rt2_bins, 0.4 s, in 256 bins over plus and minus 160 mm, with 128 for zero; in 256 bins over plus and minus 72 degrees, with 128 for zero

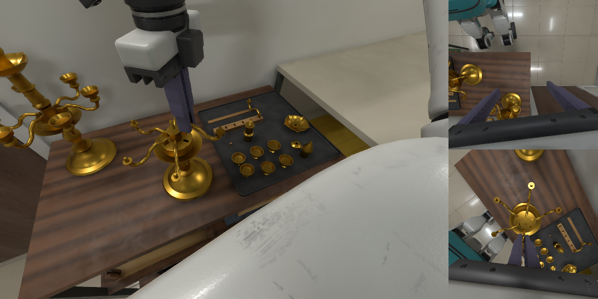R 391 -114 234, -2 -1 -100, 63 -77 -1, 7. L 450 260 324, 0 0 -100, 0 100 0, 128. Base. Head -32 52. Camera 134 -40 475, 53 -33 -78, -53 -85 0

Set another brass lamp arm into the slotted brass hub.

0 128 128 120 128 128 127 255 128 128 128 128 128 128 0 128 128 128 128 128
